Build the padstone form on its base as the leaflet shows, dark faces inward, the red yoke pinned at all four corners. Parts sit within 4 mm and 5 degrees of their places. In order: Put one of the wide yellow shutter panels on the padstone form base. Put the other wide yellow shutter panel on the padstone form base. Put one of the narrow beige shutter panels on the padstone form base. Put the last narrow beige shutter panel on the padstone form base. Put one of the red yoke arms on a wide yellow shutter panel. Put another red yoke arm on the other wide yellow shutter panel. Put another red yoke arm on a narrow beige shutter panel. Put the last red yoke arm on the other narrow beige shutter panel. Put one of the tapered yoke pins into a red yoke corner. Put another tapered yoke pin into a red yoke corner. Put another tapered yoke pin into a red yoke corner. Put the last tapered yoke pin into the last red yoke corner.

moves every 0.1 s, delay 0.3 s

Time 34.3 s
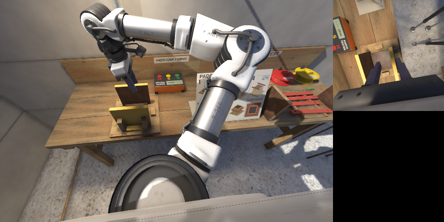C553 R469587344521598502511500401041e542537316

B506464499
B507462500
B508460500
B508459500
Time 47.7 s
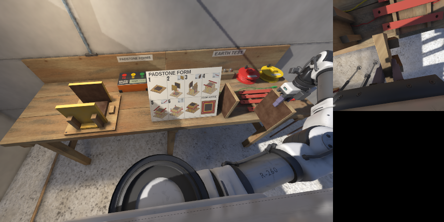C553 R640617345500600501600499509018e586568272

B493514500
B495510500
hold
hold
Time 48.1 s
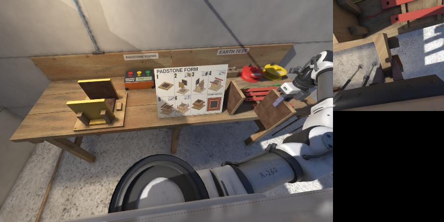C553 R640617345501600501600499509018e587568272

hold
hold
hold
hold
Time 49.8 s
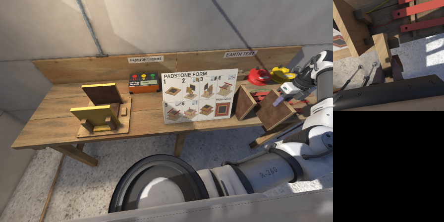C553 R640617345500600501600499509018e586568272

hold
hold
R500498500
R500491500
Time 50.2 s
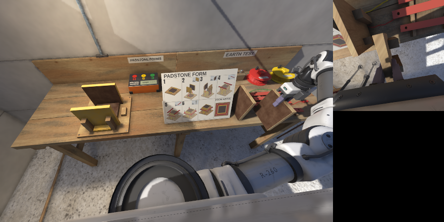C553 R640617345500600501600499509018e586568272

R499482500
R499470501
R499461501
R495449501
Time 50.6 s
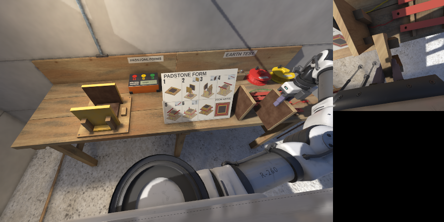C553 R640615345500600501600500509018e586567272

R488443501500499500500
R476442502500495500500
R463449502500489500500
R450462502500481500500
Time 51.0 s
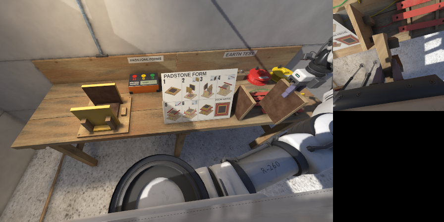C553 R638598346500600501600500509018e584560275

R441475502500475500500
R435487502500473500500
R432494503500474500500e501489479
R431498503499475500500e499489485
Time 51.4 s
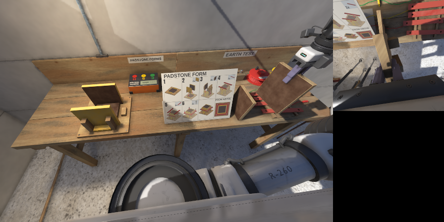C553 R622580347500600501596499528018e583550271

R431499503499476500500e499494493
R431500503499476500500e499498499
R431500503500476500500
R431499503500475500500
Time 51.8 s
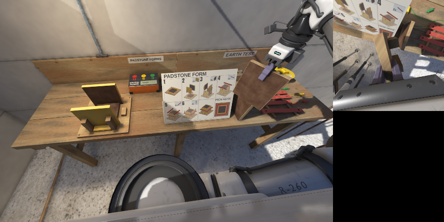C553 R594578348501600500579499561018e584546262

R431498504500475500500
R431499504499475501500
R431499504499476501500
R431499503500476500500
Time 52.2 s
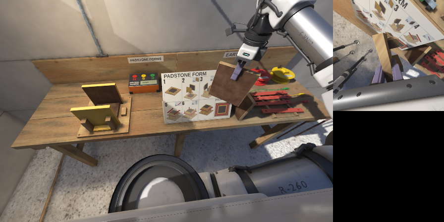C553 R566578349501600500554499584018e583545263

R431498503501475500500
R432498503500475500500
R432499504500476500500
R431499504500476500500
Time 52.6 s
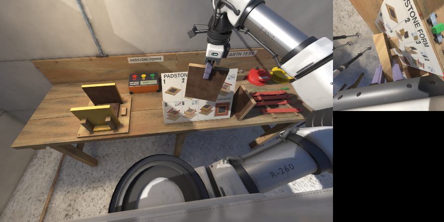C553 R535577350502600500517500599018e579544276

R432498503500476500500
R432498503500476500500
R432498503500476500500
R432498503500476500500
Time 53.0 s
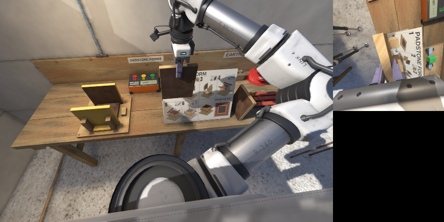C553 R510577352502600500487500599018e573542288

R433498503501476500500
R433498503501476500500e454495536
R432498503501476500500e450495533
R432498504500476500500e446497531
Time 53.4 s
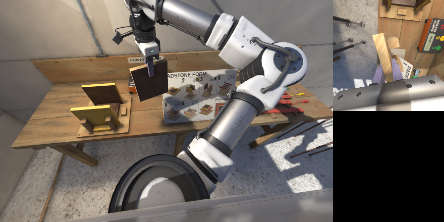C553 R482577353502600500454501589018e558540306

R433498504500476500500
R433498503501476500500
R433499503501476500500
R432499503501476500500
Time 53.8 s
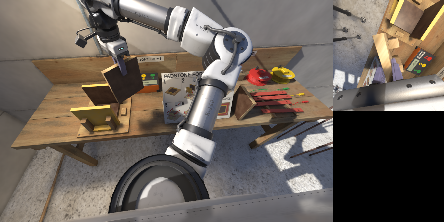C553 R454577354503600501426501567018e538539321

R432498504501476500500
R433498504501478501500
R434499504500480501500
R436500504500482500500
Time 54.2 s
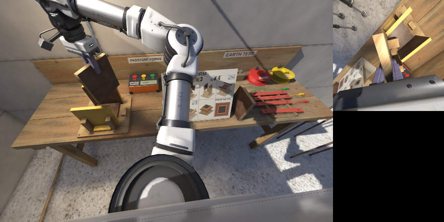C553 R426577355503600503408501538018e512540329

R441501504501483500500
R453503503501483501500
R467505503501484501500
R481505503501488500500
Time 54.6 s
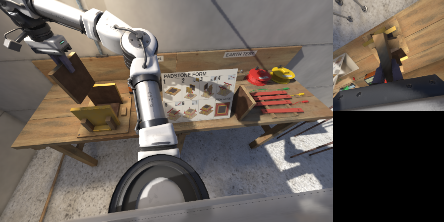C553 R398577357502600503401502510018e484542330

R491505503501493500500
R497503501
hold
hold
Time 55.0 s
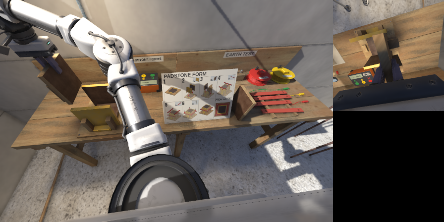C553 R385579358501600504401502490018e468545326

hold
hold
R501498500
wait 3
R501504499
R502509498500500501500
R502511499
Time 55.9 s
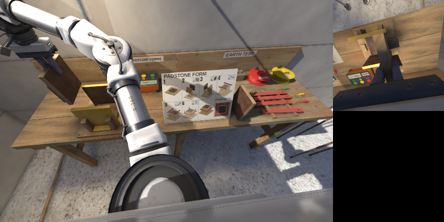C553 R385580358501600504401501489018e467545326

R502508500499500500500
R501506499
R500504498498500500500
R500505499498500500500
